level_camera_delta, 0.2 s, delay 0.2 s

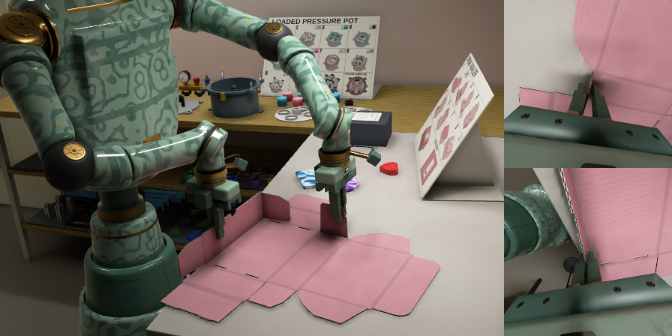R -127 647 1203, 0 100 -1, 84 0 -54, 3. L 143 643 1245, 4 100 -4, -53 -1 -85, 15. Base. Camera 1480, -3 38 92, 100 8 0

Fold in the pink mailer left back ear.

R500508501501499500497 L501501500500500500485 B500500500
